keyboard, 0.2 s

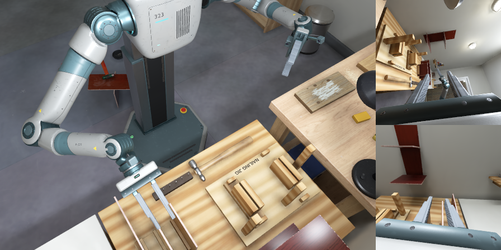R -42 899 222, 55 36 -75, -83 13 -55, 40. L 416 855 797, -42 0 -91, 0 -100 0, 57. Base. Camera 1987, 3 85 52, 100 -3 0

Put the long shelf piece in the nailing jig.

R> a15 f30 w7 i3 j6
